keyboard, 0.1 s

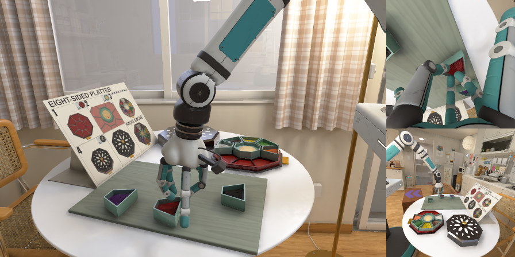R -41 328 533, -18 98 3, -97 -18 17, 16, tips 0 -16 146, 113 -37 129, 10 13 146, -9 13 147, -112 -36 130. Base. Camera 1138, -1 30 95, 100 2 0

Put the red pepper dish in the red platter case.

> f5
